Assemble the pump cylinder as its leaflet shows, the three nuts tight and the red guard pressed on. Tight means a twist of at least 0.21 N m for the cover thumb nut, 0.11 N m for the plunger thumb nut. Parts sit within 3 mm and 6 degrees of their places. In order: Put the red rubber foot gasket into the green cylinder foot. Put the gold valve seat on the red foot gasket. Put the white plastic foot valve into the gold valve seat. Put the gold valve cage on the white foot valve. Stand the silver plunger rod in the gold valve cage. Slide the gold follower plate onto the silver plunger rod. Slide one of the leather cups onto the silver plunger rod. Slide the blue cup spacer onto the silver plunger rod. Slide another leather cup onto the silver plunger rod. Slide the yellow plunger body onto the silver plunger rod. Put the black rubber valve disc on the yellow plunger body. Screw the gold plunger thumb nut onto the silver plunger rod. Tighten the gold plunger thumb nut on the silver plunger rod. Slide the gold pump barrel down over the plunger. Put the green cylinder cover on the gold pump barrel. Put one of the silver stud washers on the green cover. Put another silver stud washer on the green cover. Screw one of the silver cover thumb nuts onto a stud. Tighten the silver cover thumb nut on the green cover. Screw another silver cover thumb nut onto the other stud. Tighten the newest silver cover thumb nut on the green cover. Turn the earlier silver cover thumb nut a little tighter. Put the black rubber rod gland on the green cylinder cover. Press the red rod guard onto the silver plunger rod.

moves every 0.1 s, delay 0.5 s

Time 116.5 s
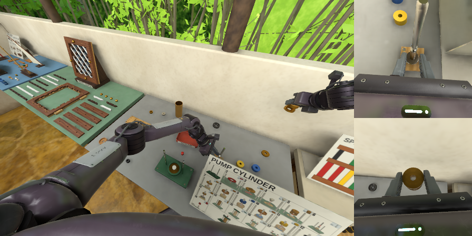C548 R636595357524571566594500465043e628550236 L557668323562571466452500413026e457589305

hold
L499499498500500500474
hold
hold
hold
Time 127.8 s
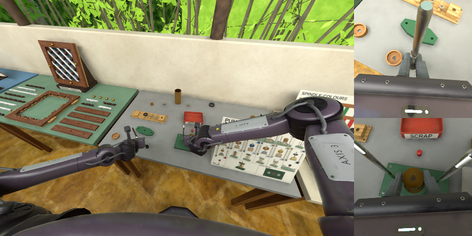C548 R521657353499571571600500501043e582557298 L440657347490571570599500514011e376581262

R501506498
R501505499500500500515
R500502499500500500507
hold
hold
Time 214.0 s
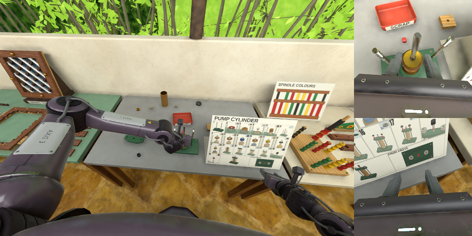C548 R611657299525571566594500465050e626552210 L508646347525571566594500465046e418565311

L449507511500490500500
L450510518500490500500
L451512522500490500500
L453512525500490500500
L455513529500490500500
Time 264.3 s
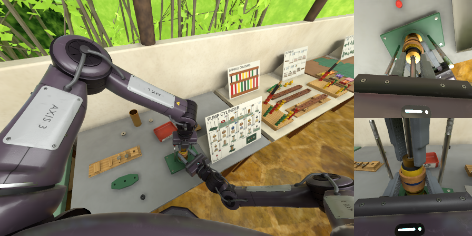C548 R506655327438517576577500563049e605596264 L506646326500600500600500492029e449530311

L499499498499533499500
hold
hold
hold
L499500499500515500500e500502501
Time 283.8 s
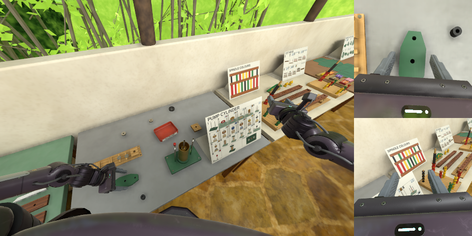C548 R619591362534518592594500466061e629557229 L431674295548587516532500405072e367556244

L500499499500500500475
hold
hold
hold
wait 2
L500499499
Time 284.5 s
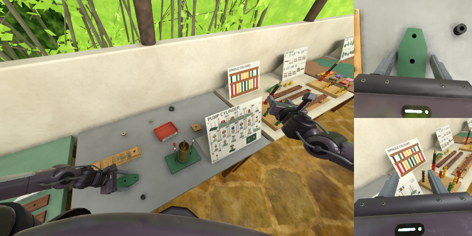C548 R619591362534518592594500466061e629557229 L431677295547587516532500405072e368557247

L500494500
L501487501
L507480507
L513476512
L520470520501499500500
L526466525501498500500
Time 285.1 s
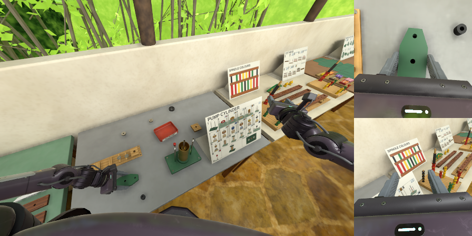C548 R619591362534518592594500466061e629557229 L431677295547587516532500405058e368557247

L530464527
L532463526500499499500
L533462525500498499500
L534462523
L535463520501499500500
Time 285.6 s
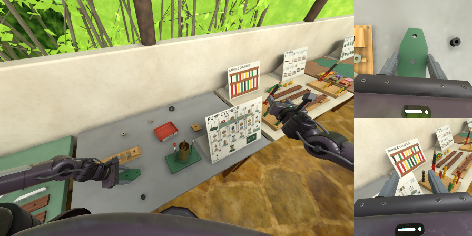C548 R619591362534518592594500466061e630557229 L436666300547587516533500406058e368556245

L536462519501498500500
L537462517
L538462515500498499500
L539464511
L541464508500499500500e525488541
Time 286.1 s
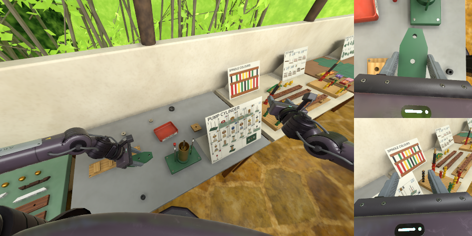C548 R619591362534518592594500466061e629557229 L454647315547587517536500407058e369557257

L544466502500498500500e528484541
L545470496501498499500
L542478488
L539487481500499500500
L531499476500498500500
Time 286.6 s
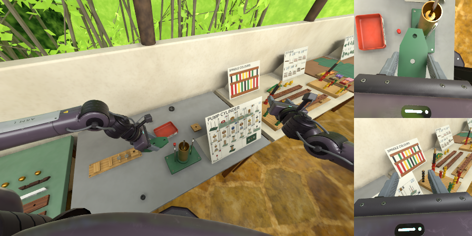C548 R619591362534518592594500466061e629557229 L475627324546587519539500408058e377555277

L523508474
L513511479500499499500
L505509485
L501504492
hold
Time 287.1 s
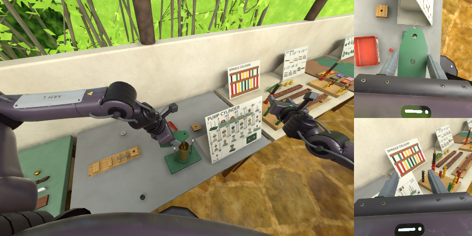C548 R619590362534518592594500466061e629557228 L499613321545587521541500409058e394547297

hold
hold
hold
hold
L498497499
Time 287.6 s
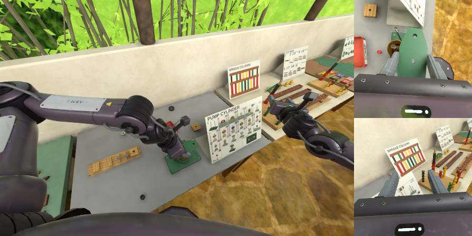C548 R619590362534518592594500466061e629557228 L506618312545587522543500410058e402549303

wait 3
L499498505
L500498512
L501499519500499500500
L502499522
L502499522e505499503
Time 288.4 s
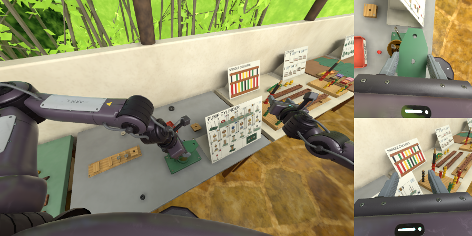C548 R619590362534518592594500466061e629557228 L506618312545587521543500410058e402549303

L501499520e503498502
L500502514e503501502
L499505506e503504502
L499505501e500504500
L498506499e501505501
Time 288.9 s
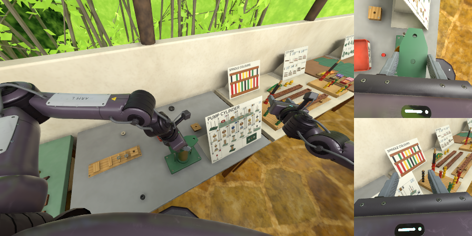C548 R619590362534518592594500466061e629557228 L507619320545587522544500410058e403550304

L499506498e501505501
L499507498e501505501
L499508498e501504500
L499507498e501503501
L498506499
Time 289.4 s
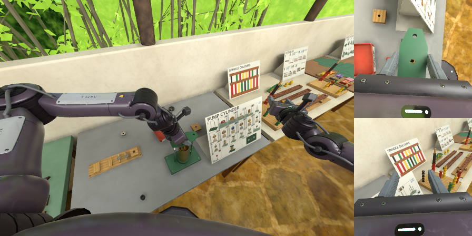C548 R619591362534518592594500466061e629557228 L508622327545587522544500410058e404551305

L498507499
L499511499
L499514498
L498511498
L499508498
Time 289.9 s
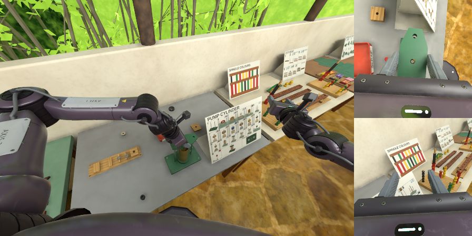C548 R619591362534518592594500466061e629557228 L509628327545587522544500410058e404554305

L498506499
L499506499500499500514
L499503499500499500508
hold
L498499498
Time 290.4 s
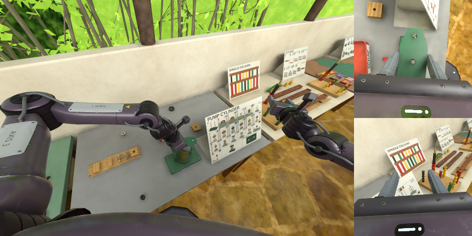C548 R619591362534518592594500466061e629557228 L508635327545587522544500410058e404558305

hold
hold
hold
hold
L499492499
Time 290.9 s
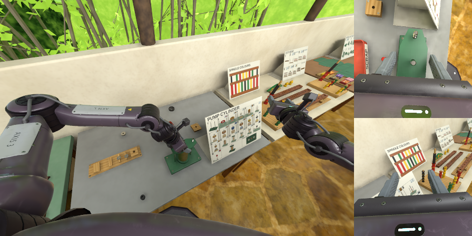C548 R619591362534518592594500466061e629557228 L509638327545587522544500410072e405559305

L499484499
L498476499500499499500
L497471500500496500470
L492468501500493500500
L486468502500490500500e493481495
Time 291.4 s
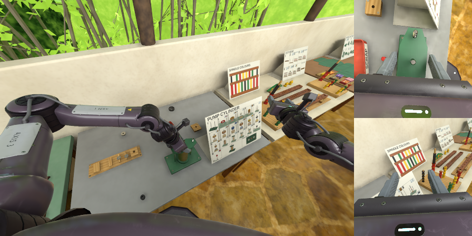C548 R619591362534518592594500466061e629557229 L508638327544587522545500410066e405559305

L476478504500488500500
L467490506500488500500
L458503508500485500500
L451514510500482500500
L449520511500480500500
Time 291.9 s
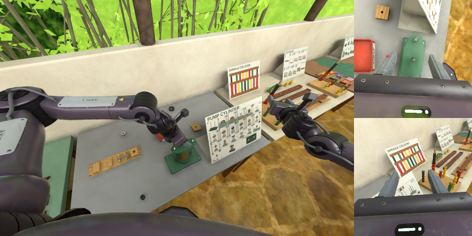C548 R619591362534518592594500466061e629557229 L506623327543587526552500414066e403553305

L449523511500479500500
L450524511500478500500
L450524510500477501500e484506479
Re500500504 L449524508501477501500e485505480
L447524505501476500500e485505477
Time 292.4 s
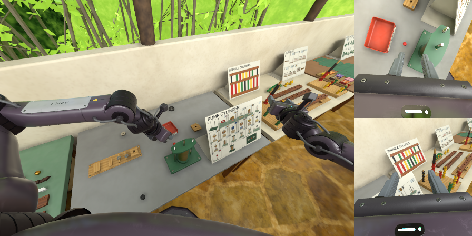C548 R619590362534518593594500466061e629557229 L485623332534587537574499433036e391551295

L447523502500474500500
L448522499500474500500
L449526493500473500500
L450526489500472500500
L453527484500471500500
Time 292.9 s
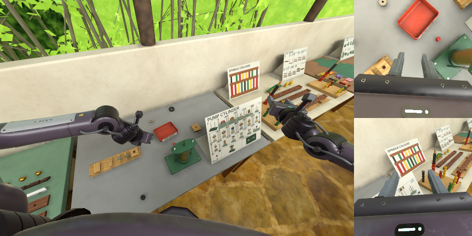C548 R619591362534518592594500466061e629556229 L457637338514587548596500471036e379556281

L455529481500471500500
L461527481500473501500
L467523483500476501500
L477517486500482500500
L486511490500488500500
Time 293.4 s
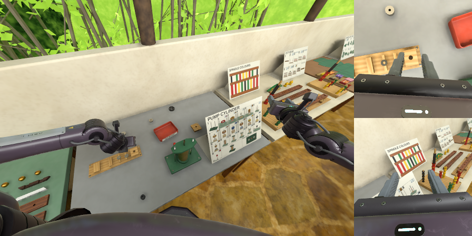C548 R619590362534518592594500466061e629557229 L429651335489587548597499524036e374559270

L493505495
L498501498500499500500
hold
hold
L500500499
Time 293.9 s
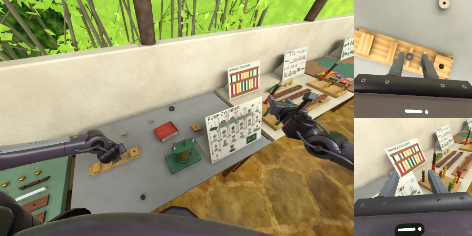C548 R619590362534518592594500466061e629557229 L411663327469587539578500563036e373562269

L500501499
L499505501e502499506
L497510503
L496515504
L496519503
L497516501
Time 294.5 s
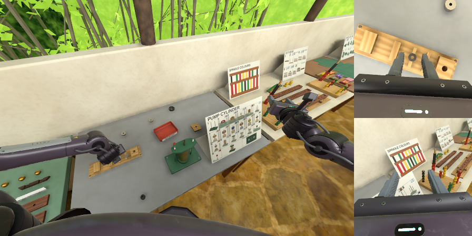C548 R619590362534518592594500466061e629557229 L410664326468587538576500565036e373563269

L499511500
L500506499
hold
hold
hold
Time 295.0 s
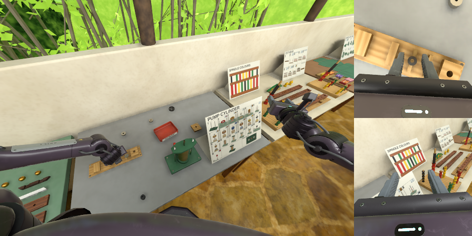C548 R619591362534518592594500466061e629557229 L408672328467587538576500565036e375565272

hold
hold
hold
hold
L500499499500500500475
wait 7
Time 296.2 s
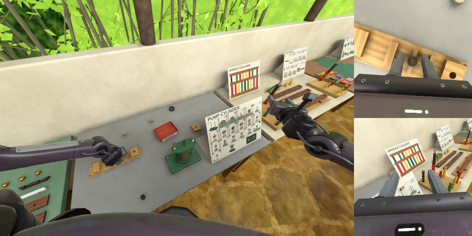C548 R619591362534518592594500466061e629557229 L408675328468587538576500565036e376566273

L500497499
L500491499
L504486501
L511483503500502500500
L519480505500503500500
L528475506500504500500
L535471506500505501500
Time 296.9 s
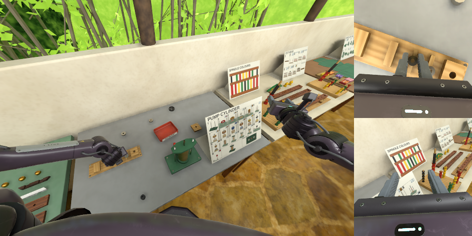C548 R619591362534518592594500466061e629557229 L408674328468587538576500565019e375566273

L538469506500505501500e519499532
L539468505500506500500e522493533
L540468504500506500500e527488535
L541469502500505500500e532478539
L541469500499505500500e538466539
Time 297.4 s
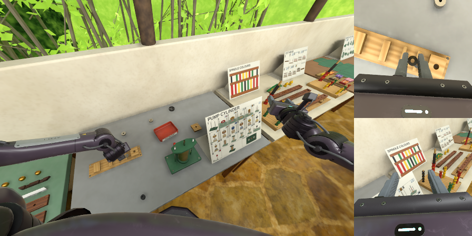C548 R619591362534518592594500466061e629557229 L417664330470587540579499562019e377565276

L541470498499506500500e541458533
L540470495500506500500e543457526
L541471492500506500500e544460520
L542473490500506500500e548460515
L543476488500506500500e552457509
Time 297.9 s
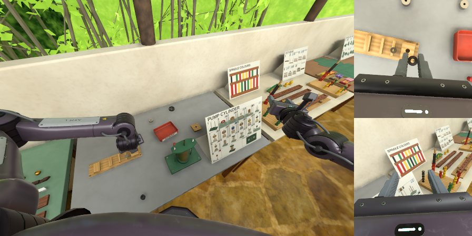C548 R619591362534518592594500466061e629557229 L439646333474587543585499552019e390559294

L543479486500506500500e554457501
L544484482499506500500e555460495
L545489479499506500500e557465490
L541496479500506500500e555473487
L535503482500506499500e544488491
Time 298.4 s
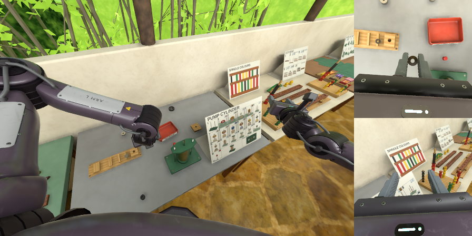C548 R619591362534518592594500466061e629557229 L462630331479586546591500542019e414535307

L527505486500504499500e530501497
L517506490499503499500e520506500
L509505495e511505501
L503501498
hold
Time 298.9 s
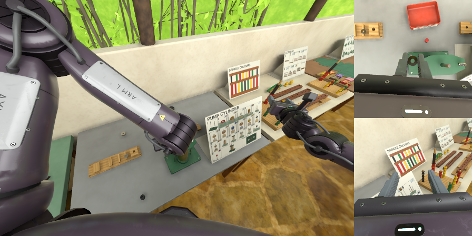C548 R619591362534518592594500466061e629557229 L487623321483586548595501532019e446514304

hold
hold
hold
hold
L498500499
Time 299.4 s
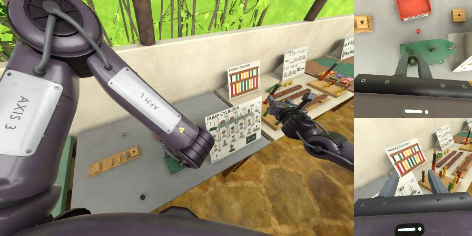C548 R618591362534518592594500466061e629557229 L496625317487587548596500527019e455515303

hold
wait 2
L497501505
L495502511
L494504512
L495506510501500500500
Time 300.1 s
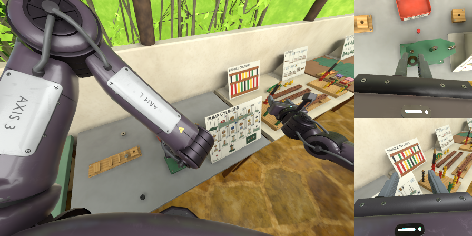C548 R618591362534518592594500466061e629557229 L496625317487587548596500527019e455515303

L496507505
L499507500
L500508499
L499508499
L498508499
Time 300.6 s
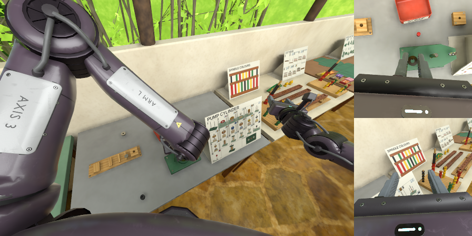C548 R618591362534518592594500466061e629557229 L494627322487587548596500527019e453516304

L499508499
L499508499
L499507499500500500514
L499503499500500500510
hold
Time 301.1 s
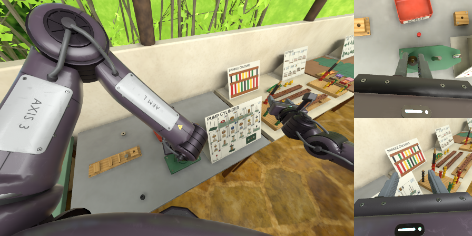C548 R618591362534518592594500466061e629557229 L494632323486586548596500527019e454519305

hold
hold
hold
hold
hold
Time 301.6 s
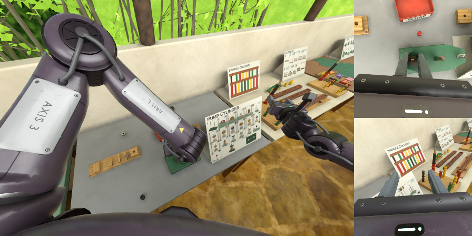C548 R618591362534518592594500466061e629557229 L494635323486586548596500527022e456522306

L500494496
L500488492
L500483491
L499480492500501500500
L491481501500504500500
L482484512500506500500e470486495
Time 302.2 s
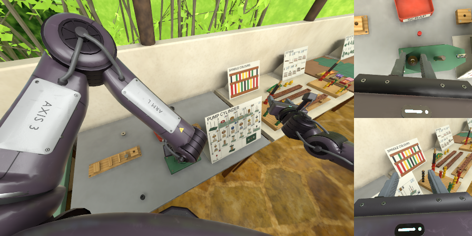C548 R618591362534518592594500466061e629557229 L494635322486587548596500527029e456522306

L472488522500507500500e458488495
L464493527500509500507e447493495
L459500527500510500500e440502495
L457507524500511500500e430520496
L457514519500512499500e422536492
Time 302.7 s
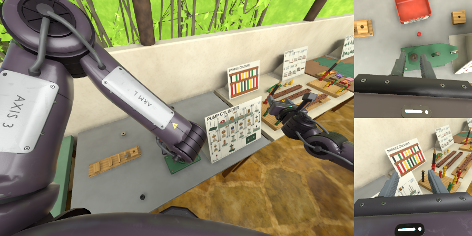C548 R618591362534518592594500466061e628557229 L492625321488586549597500523029e451516304

L457520514500512500500e420547484
L457525508501512500500e426554473
L458528504501513500500e432556460
L460530499501514500500e442552450
L461531495501514500500e454546445
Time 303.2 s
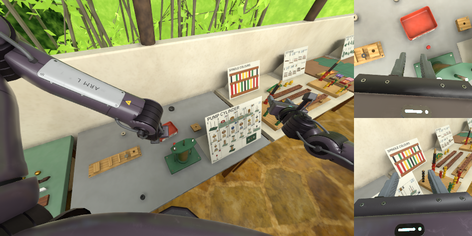C548 R619591362534518593594500466061e629557229 L472625335498587550600500505033e420516301

L461532492500514500500e466537444
L462532490500514500500e477527448
L462531488501515500500e485516455
L462529487501515500500
L466525488501514500500
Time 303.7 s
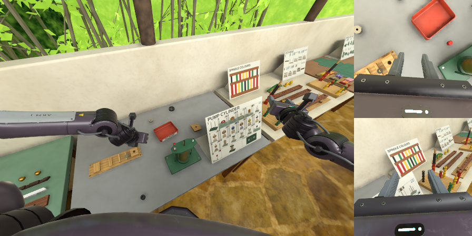C548 R619591362534518593594500466061e629557228 L450641338510587549598500480036e381544283

L471521488500512500500
L479514491500509500500
L486509493500506500500
L494504496500503500500
hold
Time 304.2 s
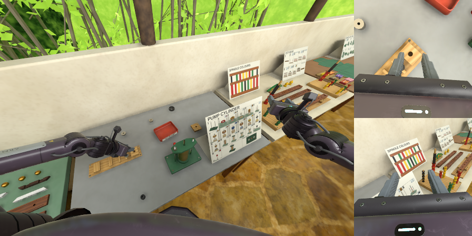C548 R619590362534518592594500466061e629557229 L429658333523587544589500455036e369557256

L500499499
hold
hold
hold
hold
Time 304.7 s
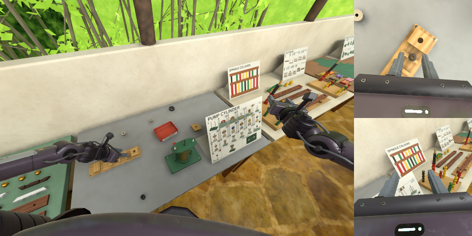C548 R619590362534518592594500466061e629557229 L420664329528587541583500444036e368557250

L501499499
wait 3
L501505501
L502511503
L503516504
L503518504
L502516501e504506513
L500511499
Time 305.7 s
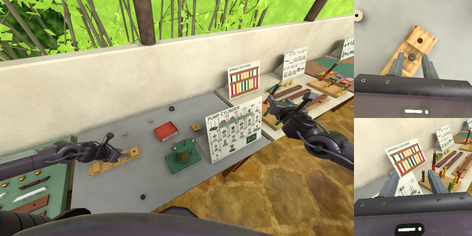C548 R619590362534518592594500466061e629557229 L421664329528587541583500444036e368557250

L499506498
L500501499
hold
hold
L500499500500500500475
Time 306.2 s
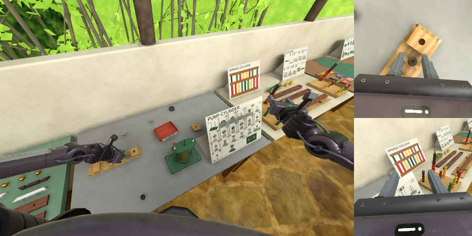C548 R619590362534518592594500466061e629557229 L422672331528587541583500444036e370559259

hold
hold
hold
hold
hold
